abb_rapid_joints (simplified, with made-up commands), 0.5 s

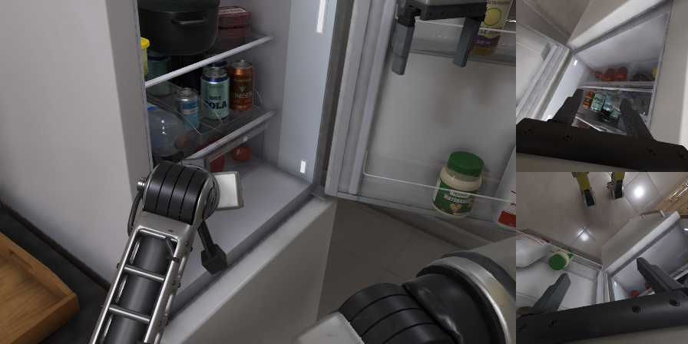R joints 154 12 -126 72 -28 100 -135, 396 -75 271, 0 0 -100, 0 100 0, 110. L joints -5 68 36 137 86 -74 21, 393 289 106, 72 -38 -58, 36 92 -15, 62. Torso joints 400. Camera -142 452 521, 76 -34 -56, -38 -92 5
T_ROB_R: MoveAbsJ [153.8,11.6,-125.5,71.8,-28.1,99.8,-135.1], v10, fine, tool0;
T_ROB_R: g_MoveTo 110.0;
T_ROB_L: MoveAbsJ [-4.8,67.9,36.5,136.7,85.9,-73.7,21.4], v10, fine, tool0;
T_ROB_L: g_MoveTo 61.5;
Set_torso [400.2];

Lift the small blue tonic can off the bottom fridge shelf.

T_ROB_R: MoveAbsJ [153.8,11.5,-125.5,71.3,-28.1,100.1,-135.2], v10, fine, tool0;
T_ROB_L: MoveAbsJ [6.9,55.6,0.9,134.1,56.3,-49.5,23.3], v300, fine, tool0;
Set_torso [398.3];
